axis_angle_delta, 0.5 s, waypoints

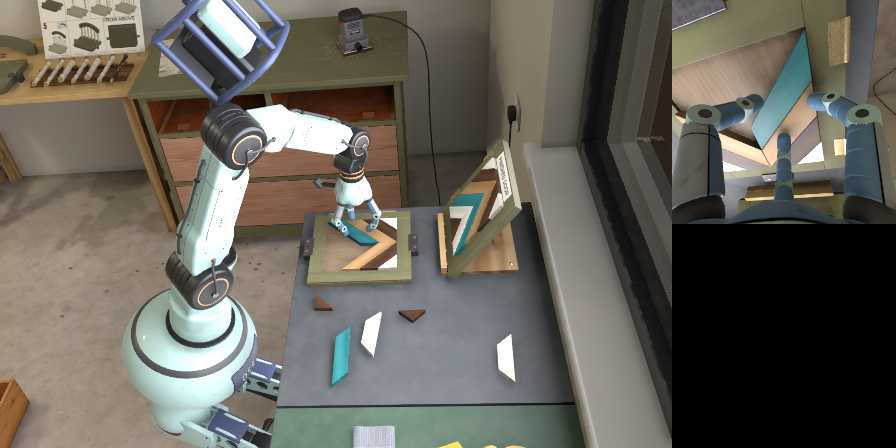R 246 323 40, -3 -5 -100, 50 87 -6, 55, tips 0 -34 146, 32 18 146, -31 18 146. Base. Camera 767 -947 1226, -31 69 -65, 94 32 -11

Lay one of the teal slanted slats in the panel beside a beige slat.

position: 0.1 -0.5 1.2; rotation: -0.39 0.29 -0.87 0.3; gripper: 5.4; thumb: 0.0 0.0 0.0; index: -0.2 0.0 0.1; middle: 0.1 -0.1 0.1
base: 0.0 0.0 0.0
